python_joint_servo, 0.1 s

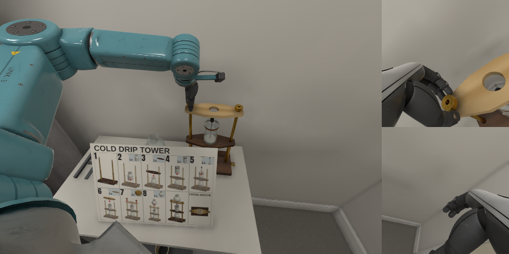R joints 102 60 -76 63 82 -71 3, 611 -490 397, 0 0 -100, 100 -1 0, 86, tips 15 -4 124, 24 97 126, 6 97 125. L joints 119 53 -109 111 65 -85 94, 533 302 340, 0 -1 -100, -81 -58 0, 30, tips 15 -24 124, 24 -69 125, 6 -69 125. Torso joints 311. Base. Head 33 42. Camera 137 45 653, 62 40 -67, 54 -84 0
right.servo_j([1.779, 1.043, -1.323, 1.098, 1.427, -1.231, 0.049])
right.gripper.move(0.086)
right.move_thumb(0.015, -0.004, 0.124)
right.move_index(0.024, 0.097, 0.126)
right.move_middle(0.006, 0.097, 0.125)
left.servo_j([2.075, 0.928, -1.902, 1.932, 1.129, -1.490, 1.642])
left.gripper.move(0.030)
left.move_thumb(0.015, -0.024, 0.124)
left.move_index(0.024, -0.069, 0.125)
left.move_middle(0.006, -0.069, 0.125)
torso.move(0.311)
base.move(0.000, 0.000, 0.000)
head.move(0.574, 0.733)

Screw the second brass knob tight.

right.servo_j([1.782, 1.044, -1.322, 1.099, 1.428, -1.234, 0.049])
right.move_index(0.024, 0.098, 0.125)
left.servo_j([2.046, 0.747, -1.897, 1.765, 1.245, -1.767, 2.071])
left.gripper.move(0.031)
left.move_thumb(0.015, -0.023, 0.124)
torso.move(0.310)
head.move(0.572, 0.733)
